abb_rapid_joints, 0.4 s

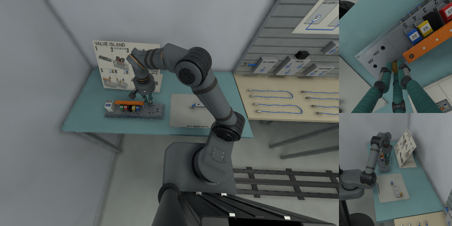R joints 25 -87 37 76 -22 79 33, 404 313 58, 0 0 -100, -11 99 0, 15. Torso joints 683. Base. Camera 6 172 645, 49 2 -87, 4 -100 0
MoveAbsJ [24.9,-86.7,37.4,75.8,-22.4,79.2,32.7], vmax, fine, tool0;
g_MoveTo 15.2;
Set_torso [683.1];
Set_base [0.0,0.0,0.0];

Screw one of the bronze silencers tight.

MoveAbsJ [27.5,-89.4,38.8,73.0,-22.9,81.0,61.7], vmax, fine, tool0;
g_MoveTo 25.4;
Set_base [0.0,-0.1,0.0];
